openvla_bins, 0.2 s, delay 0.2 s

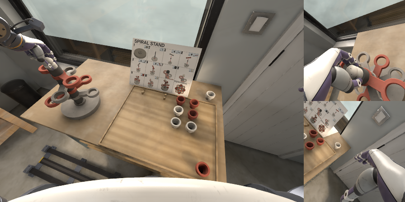R 450 9 302, 0 62 79, 0 -79 62, 96, tips 15 -12 123, 21 106 124, 4 106 125, -13 107 122, -28 104 102. L -436 -157 501, 3 60 80, 35 74 -57, 27, tips 16 -26 124, 24 -68 125, 6 -69 125, -10 -40 64, -21 -39 57. Base. Head 0 52. Camera 592, 0 -62 -79

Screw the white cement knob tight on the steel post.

128 128 128 128 128 128 255 128 128 128 128 128 128 128 128 128 128 128 128 128 128 128 128 128 127 129 174 190 31 128 128 128 128 128 128 128 128 128 128 128 127 128 128 128 128 128 128 128 128
